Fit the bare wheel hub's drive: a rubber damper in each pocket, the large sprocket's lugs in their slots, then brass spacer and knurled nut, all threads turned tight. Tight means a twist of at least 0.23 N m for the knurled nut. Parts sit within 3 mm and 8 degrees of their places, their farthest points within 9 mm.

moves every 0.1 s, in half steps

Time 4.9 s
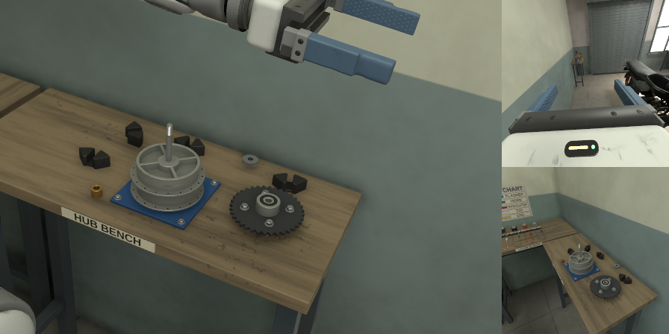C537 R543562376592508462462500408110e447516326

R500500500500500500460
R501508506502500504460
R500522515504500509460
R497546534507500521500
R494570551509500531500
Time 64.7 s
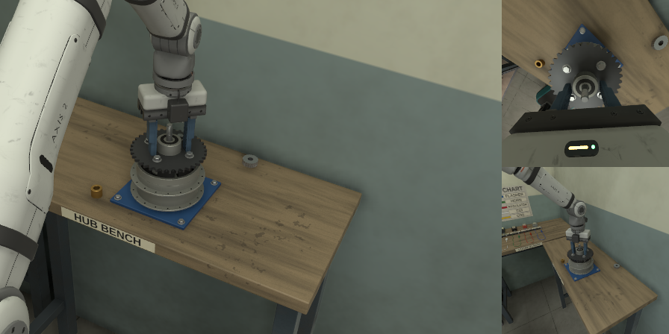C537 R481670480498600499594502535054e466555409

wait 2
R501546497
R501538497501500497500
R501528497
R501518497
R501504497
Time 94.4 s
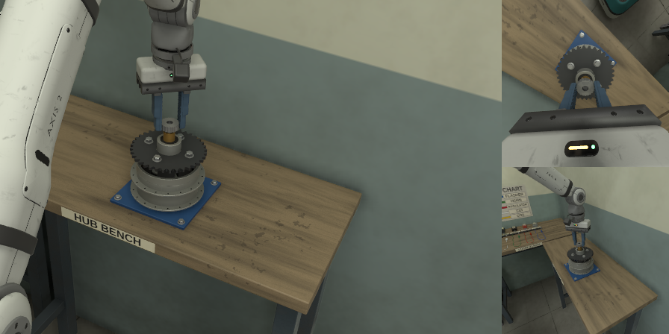C537 R480658483499600500403499476032e465550405

R498500496500614500500
R498500496498614501500
R498500496498612501500
R498500496500612500500
R498500496500614500500
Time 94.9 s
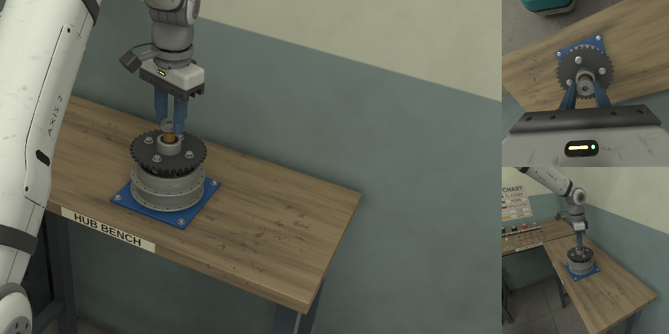C537 R481658482500600500430500571032e465550405

R497500497500614500500
R497500497500614500500
R497500499501612502500
R497500499501612502500
R497500499500614500500
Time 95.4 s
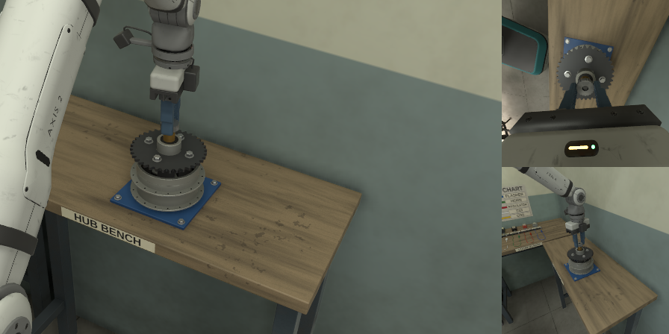C537 R481658482500600499516501599032e465550405

R497500499500614500500
R497500499500614500500
R498500501500612500500
R498500501500612500500
R498500501500606500500
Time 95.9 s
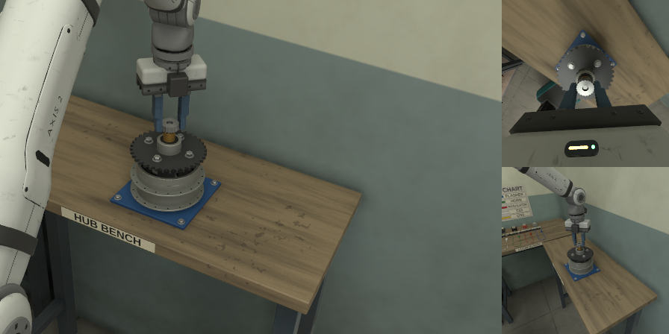C537 R481658482499600499596501527032e465550405

R498500501500568500500
R498500501500526500500
hold
hold
R498500501500486500510
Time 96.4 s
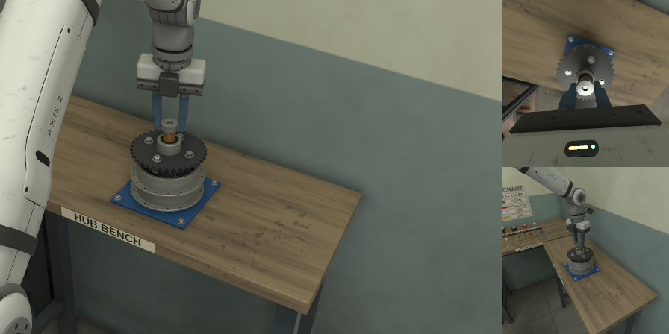C537 R481658482499600499600501496032e465550405

R498500501500466500509
R498500501500434500500
R500500500500404500500
R502500499500390500500
R500500500500386500500
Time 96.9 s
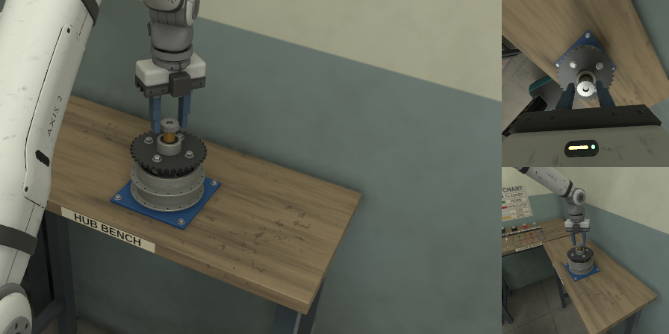C537 R480658482499600499587501549041e465550405

R500498500500386500500
R500498500500388500500
R500500500500388500500
R499500498500386500500
R499500498500386500500
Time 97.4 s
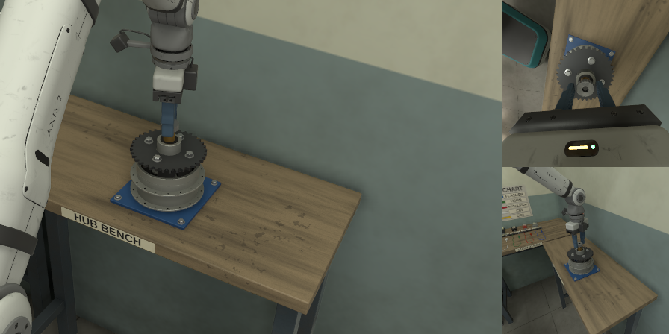C537 R480658482500600499502501600041e464550405

R500498500500388500500
R500498500498388501500
R500500500498386501500
R500500500500386500500
R500500500500388500500
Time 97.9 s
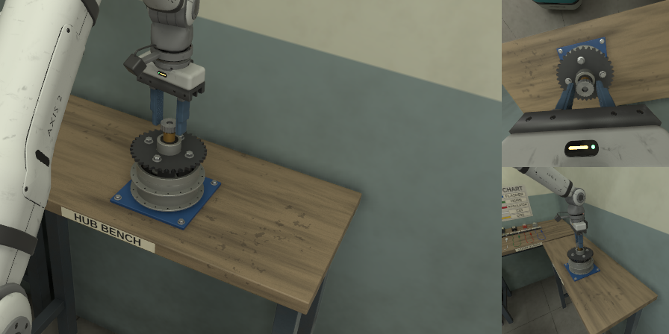C537 R480658482500600499410500543041e464550405

R500498500500388500500
R500500500500386500500
R500500500500386500500
R500500500500388500500
R500500500500388500500
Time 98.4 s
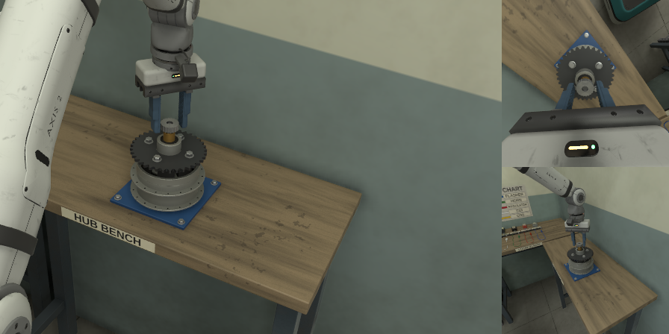C537 R480658482500600499412499453041e465550405

R500500500500386500500
R499498498500386500500
R499498498500388500500
R500500500500388500500
R500500500500386500500
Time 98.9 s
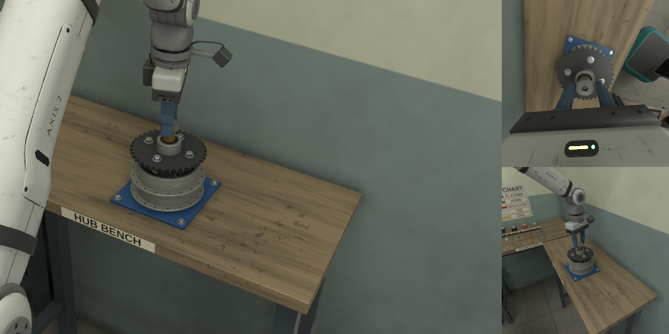C537 R480658482499600499505499400041e465550405

R500500500500386500500
R500498500500388500500
R500498500500388500500
R500500500500394500500
R499500498500432500500
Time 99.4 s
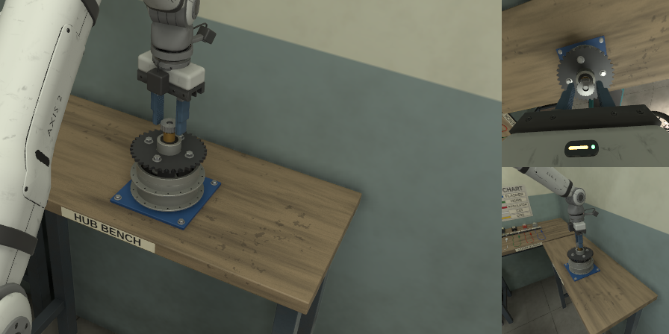C537 R480658482499600499583500444041e465550405

hold
R500500500500496500500
hold
hold
R500498500500514500486
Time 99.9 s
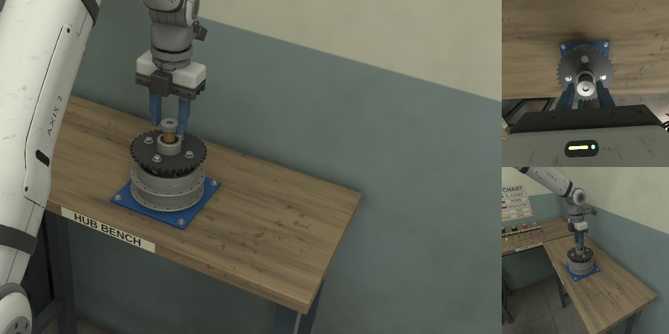C537 R480658482500600499593500463041e464550405

R500498500500534500500
R500500500500566500500
R500500500500594500500
R500500500500610500500
R500500500500614500494
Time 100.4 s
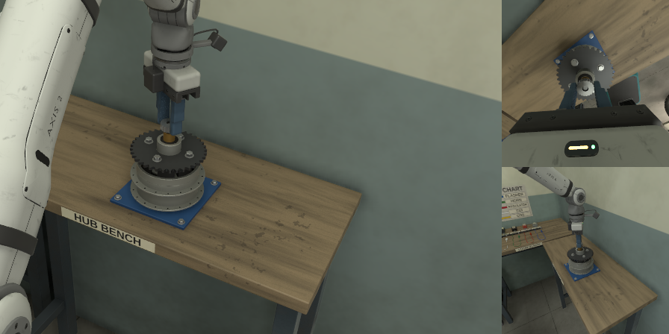C537 R480658482499600499551500414032e465550405

R499500498500614500500
R499500498500612500500
R499500498500612500500
R499500498500612500500
R499500498500614500500
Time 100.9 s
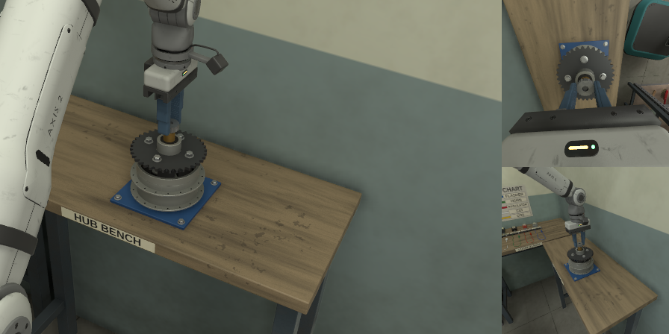C537 R480658482499600499452499412032e465550405

R499500498500614500500
R499500498500612500500
R499500498500612500500
R499500498500614500500
R499500498500614500500
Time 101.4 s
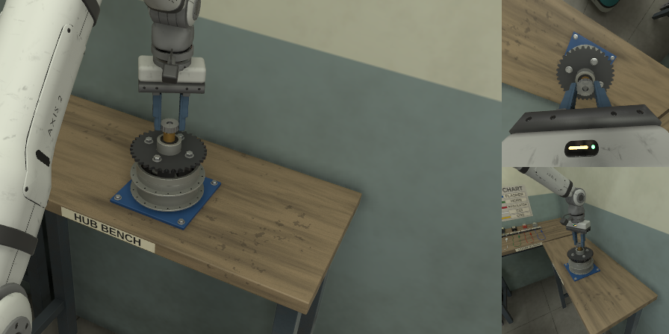C537 R481658482499600500400499497032e465550405

R499500498500612500500
R499500498498612501500
R499500498498614501500
R499500498500614500500
R499500498500612500500
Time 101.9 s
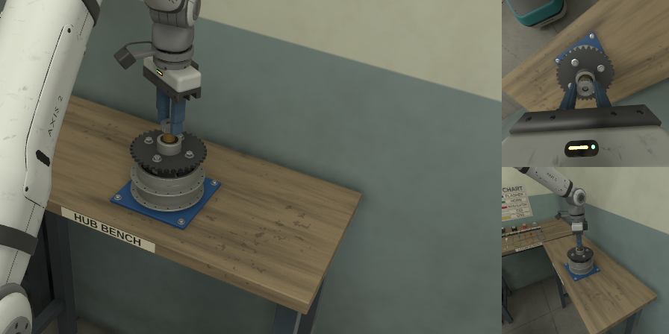C537 R481658482499600500447500584032e465550405

R499500498500612500500
R499500498500614500500
R499500498500614500500
R499500498500612500500
R499500498500612500500
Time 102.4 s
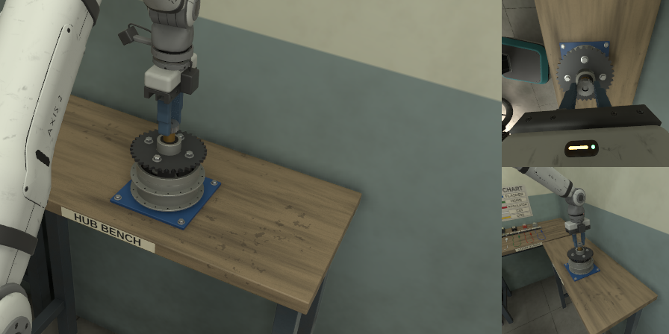C537 R481658482499600500536500593032e465550405

R499500498500614500500
R499500498500614500500
R499500498500614500500
R499500498500606500500
R499500498500568500500
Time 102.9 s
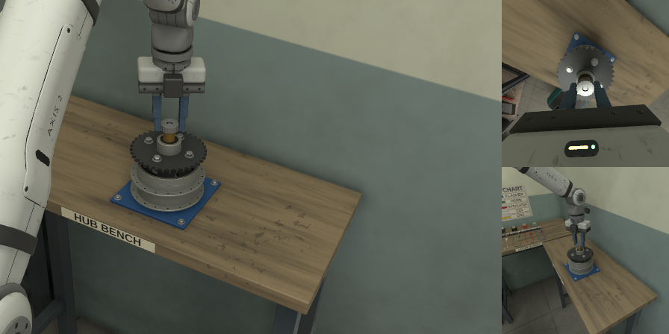C537 R481658482500600500600500509032e465550405

hold
hold
hold
R499500498500488500510
R499500498500468500500
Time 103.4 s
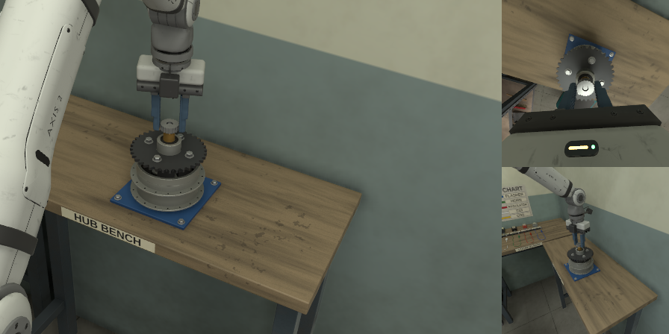C537 R480659482500600500600500504039e465550405

R500500500500434500500
R500500500500404500500
R500500500500390500500
R500498500500388500500
R500498500500388500500
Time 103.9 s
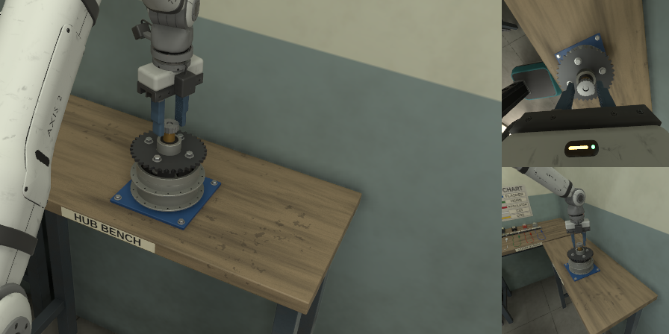C537 R480658482500600500559500580042e465550405

R500498500500388500500
R500500500500388500500
R500500500498388501500
R500500500498386501500
R500500500500386500500
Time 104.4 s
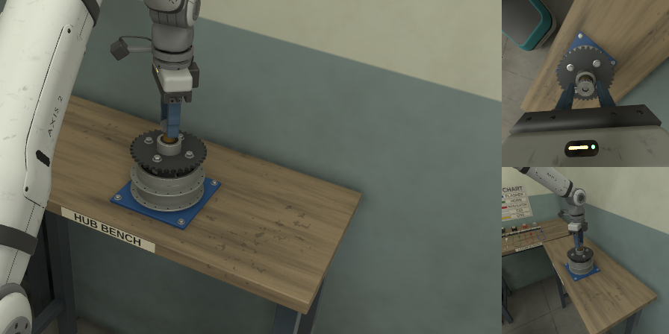C537 R481658482499600499461500592042e465550405

R500500500500388500500
R500498500500388500500
R500500500500386500500
R499500498500386500500
R499500498500388500500
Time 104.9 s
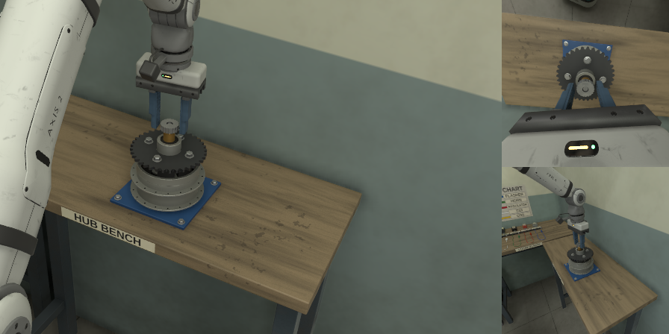C537 R480659482499600499401500514042e465550405

R498498501500388500500
R500500500500388500500
R500500500500388500500
R500500500500386500500
R500498500500386500500
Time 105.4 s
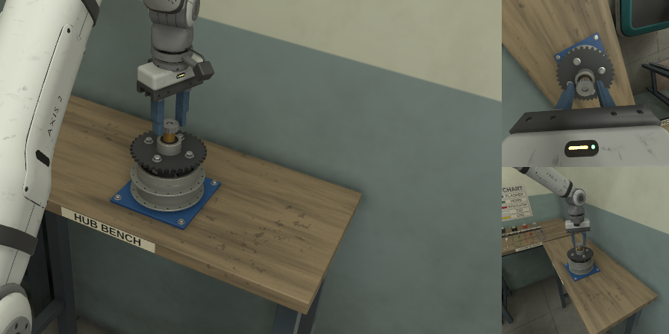C537 R480659482499600499430499429042e465550405

R500500500500388500500
R500500500500388500500
R500500500500388500500
R500498500500386500500
R500498500500386500500
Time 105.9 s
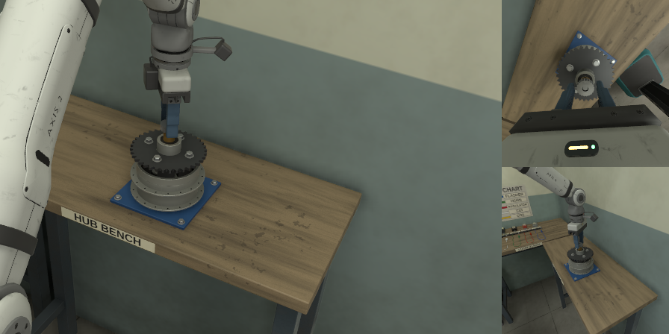C537 R480658482500600499536499407042e465550405

R500500500500388500500
R499500498500388500500
R499500498500394500500
R500498500500432500500
hold
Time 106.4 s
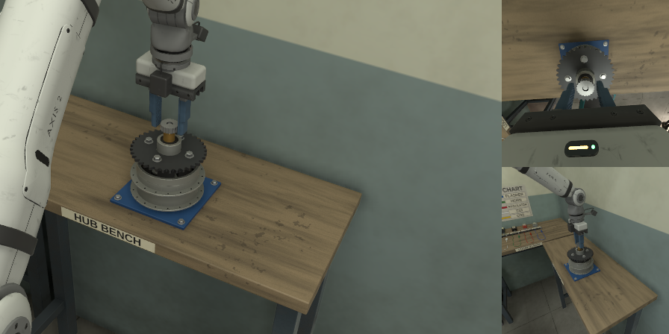C537 R480658482500600499592500460042e464550405

R500500500
hold
R500500500500502500485
R500500500500514500500
R500500500500532500500
R499500498500564500500
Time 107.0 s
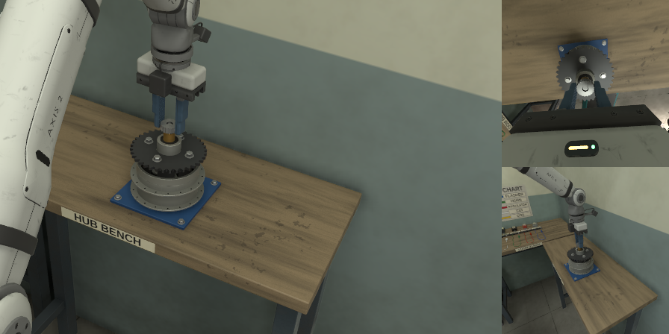C537 R481659482500600499588500452032e465550405

R499500498500594500500
R499500498500610500494
R499500498500614500500
R499500498500614500500
R500500500500610500500
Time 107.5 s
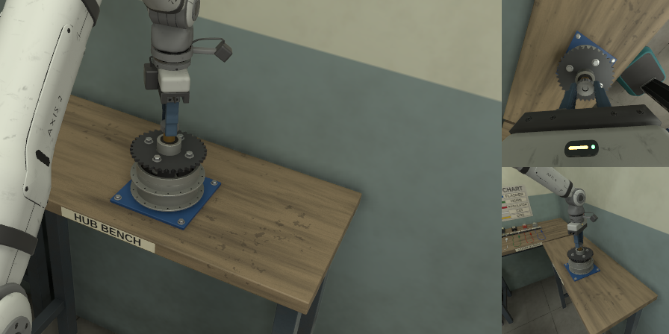C537 R480659482499600499512499401032e465550405

R499500498500584500500
R499500498500556500500
R499500498500542500500
R499500498500538500500
R499500498500538500500
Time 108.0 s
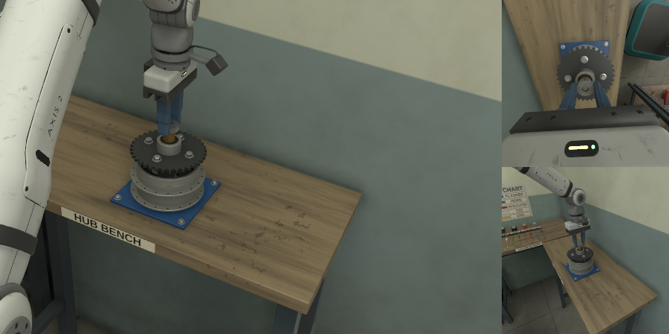C537 R480659482499600500459499409032e465550405

R499500498500544500500
R499500498500570500500
R499500498500596500500
R499500498500610500500
R499500498500614500500
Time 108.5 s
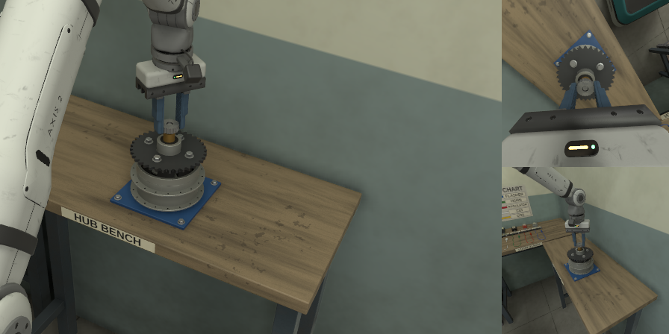C537 R480659482500600500415499447032e465550405

R499500498500614500500
R499500498500614500500
R499500498500616500500
R499500498500610500500
R499500498500584500500
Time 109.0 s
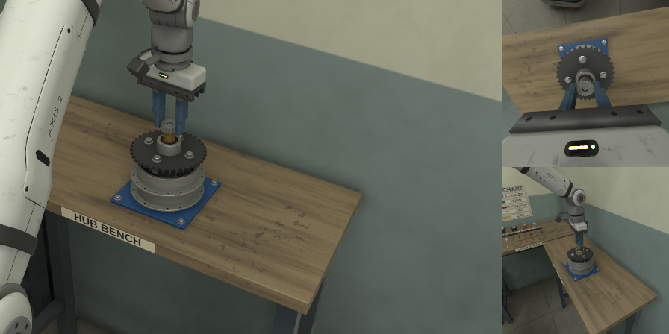C537 R481659482500600500416500554032e465550405

R499500498500556500500
R499500498500542500500
R499500498500538500500
R497500499501536502500
R497500499501542502500
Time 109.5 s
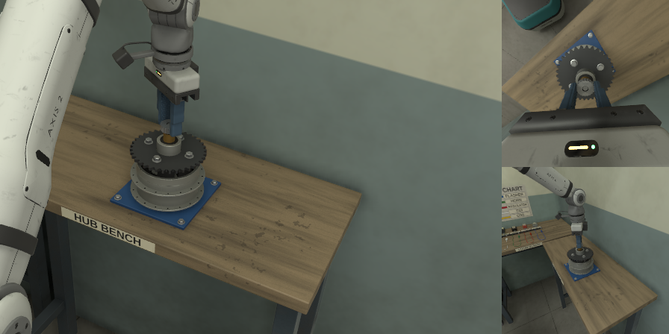C537 R481659482500600500446500584032e465550405

R497500499500568500500
R497500499500596500500
R497500499500610500500
R497500499500612500500
R497500499500612500500
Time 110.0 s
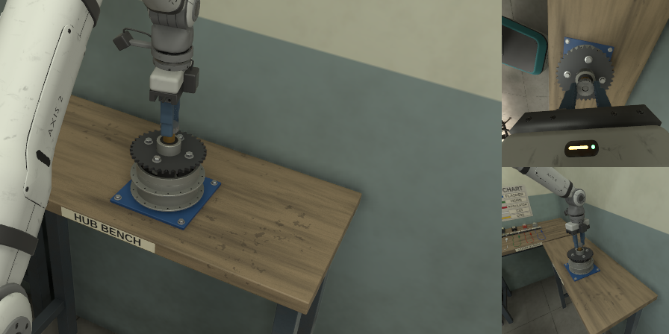C537 R481659482500600499526501597032e465550405

R497500499500614500500
R497500499500614500500
R497500499500614500500
R497500499500614500500
R498500501500606500500
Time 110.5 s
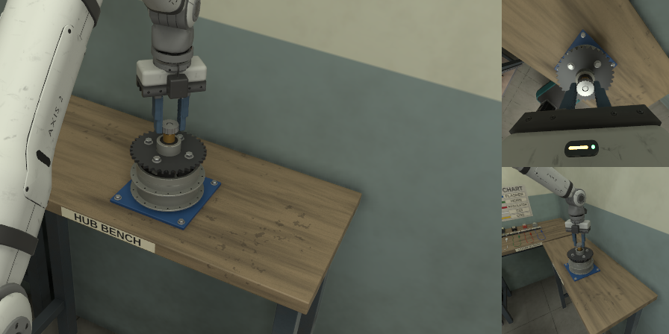C537 R481659482499600499596501527032e465550405

R498500501500566500500
R498498501500526500500
hold
hold
R500498500500486500510
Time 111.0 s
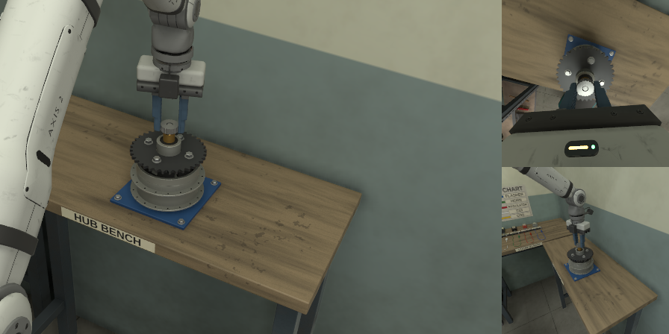C537 R481659482499600499600501497032e465550405

R500498500500466500500
R498498501500434500500
R500500500500404500500
R500500500500390500500
R499500498500388500500
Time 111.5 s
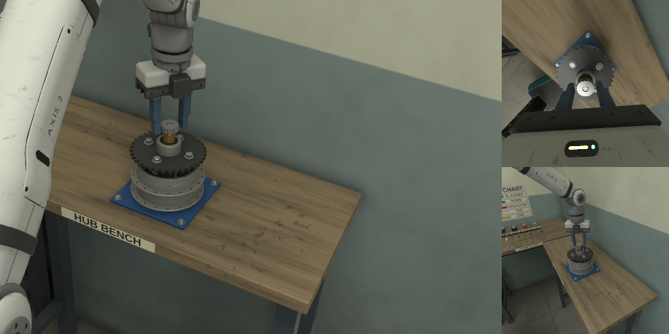C537 R480659482499600499586501550042e465550405

R499500498500388500500
R500500500500386500500
R500500500500386500500
R500498500500388500500
R500498500500388500500
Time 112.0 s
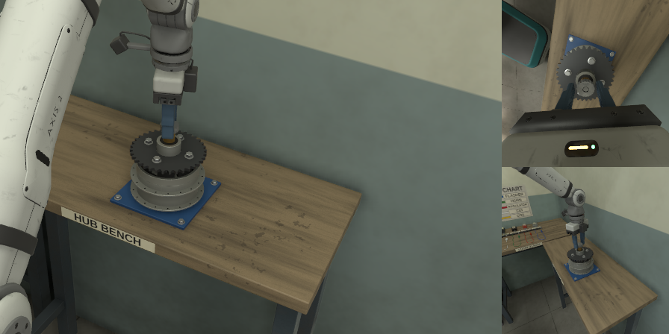C537 R480659482500600499501501600042e464550405

R500498500500388500500
R500500500498386501500
R500500500498386501500
R500500500500388500500
R499500498500388500500
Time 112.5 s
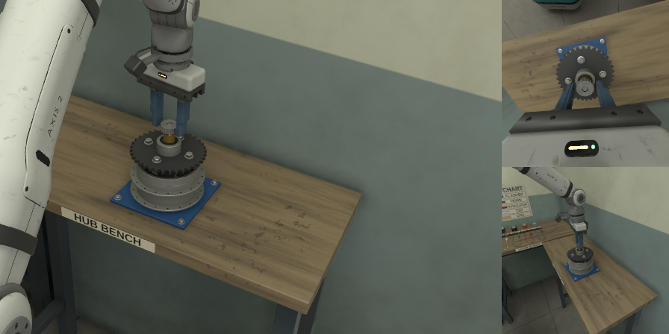C537 R480659482500600499410500543042e465550405

R499500498500386500500
R500500500500386500500
R500500500500388500500
R500498500500388500500
R500498500500388500500
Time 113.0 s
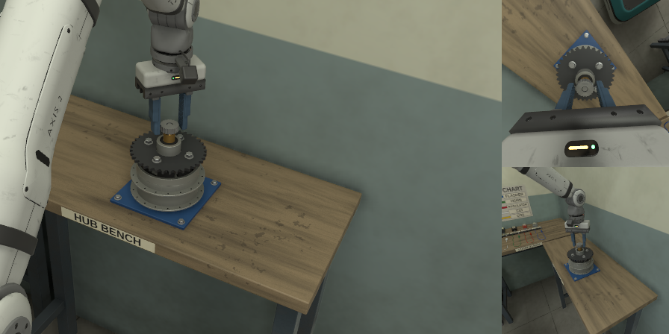C537 R480659482499600499417499444042e465550405

R500498500500388500500
R500500500500386500500
R500500500500386500500
R500500500500388500500
R500500500500388500500
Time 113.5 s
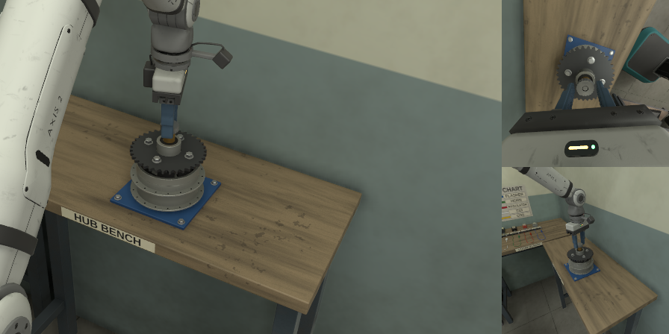C537 R480659482499600499505499400042e465550405

R500500500500386500500
R499500498500386500500
R499500498500388500500
R500498500500396500500
R500498500500432500500
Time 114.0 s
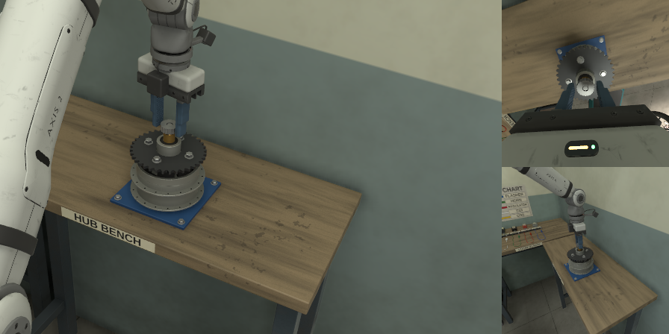C537 R480659482500600499583500444042e465550405

hold
hold
hold
R500500500500514500486
R500500500500532500500
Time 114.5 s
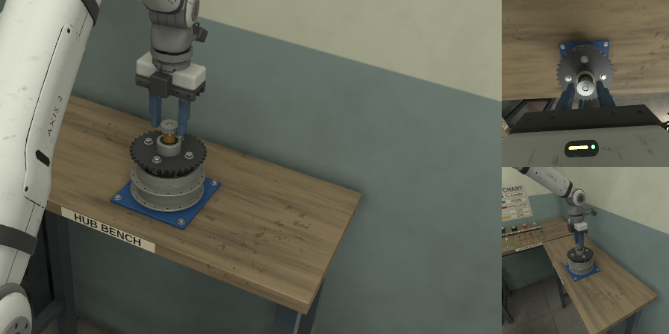C537 R480659482500600499592500461042e465550405

R500500500500564500500
R500500500500592500500
R500500500500606500500
R500500500500610500500
R500500500500610500494
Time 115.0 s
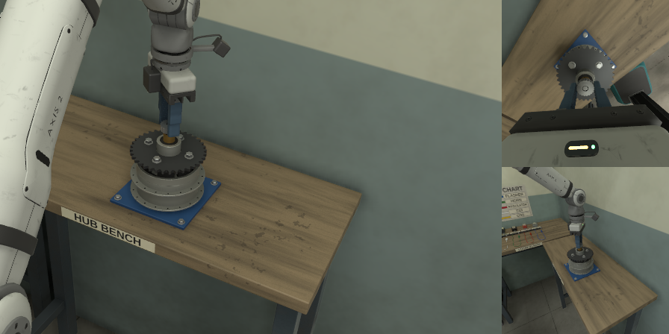C537 R480659482499600499544500410032e465550405

R500500500500610500500
R500500500500610500500
R500500500500612500500
R499500498500612500500
R501500497500610500500
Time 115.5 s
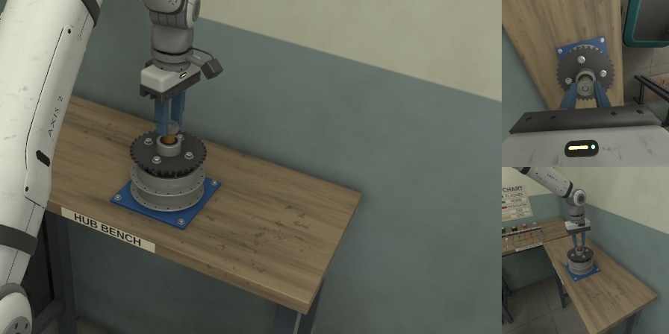C537 R480659482499600499439499421032e465550405

R499500498500610500500
R499500498500610500500
R499500498499610498500
R499500498500610500500
R499500498500610500500
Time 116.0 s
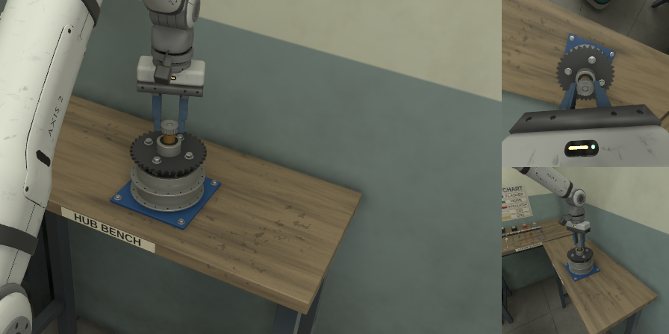C537 R481659482499600500400499509032e465550405

R498500496498612501500
R498500496498612501500
R498500496498610501500
R497500497500610500500
R497500499500610500500
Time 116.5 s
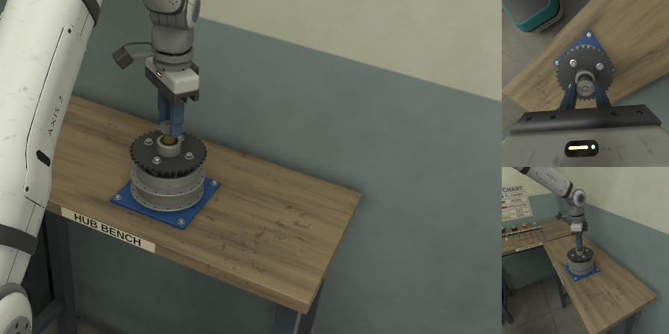C537 R481659482500600500455500589032e465550405

R497500499500612500500
R497500499500610500500
R497500499500598500500
R497500499500586500500
R497500499500568500500
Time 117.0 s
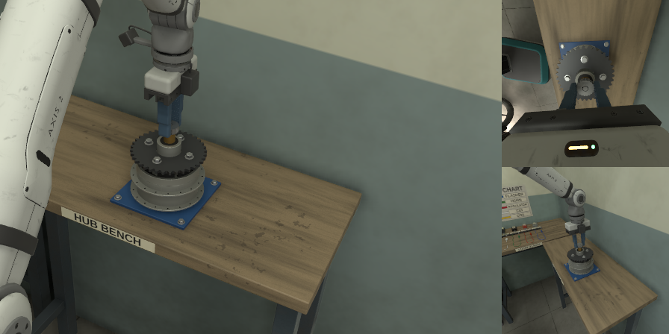C537 R481659482500600499543501590032e465550405

R497500499500550500500
R497500499500528500500
hold
hold
R497500499500512500500
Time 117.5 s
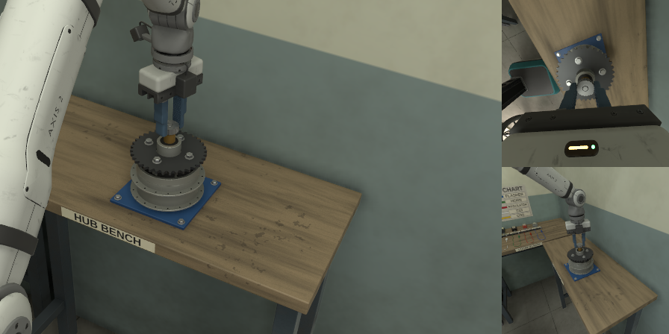C537 R481659482500600499563501577032e465550405

R497500499500528500500
R497500499500542500500
R498500501500554500500
R498500501500566500500
R498500501500574500500
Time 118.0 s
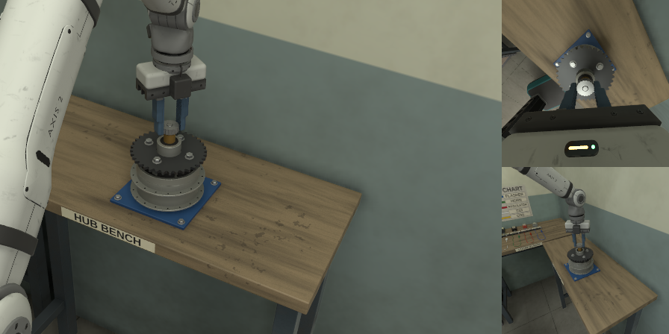C537 R481659482500600499589501546032e465551405

R498500501500566500500
R498500501500550500500
R498500501500530500500
R499500498
hold
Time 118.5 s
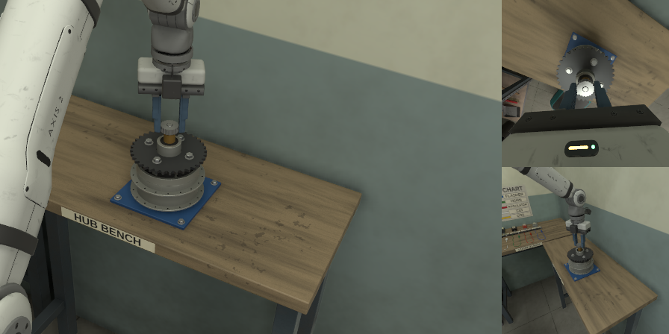C537 R481659482500600499599501512032e465551406

hold
R499500498500502500517
hold
hold
hold
hold
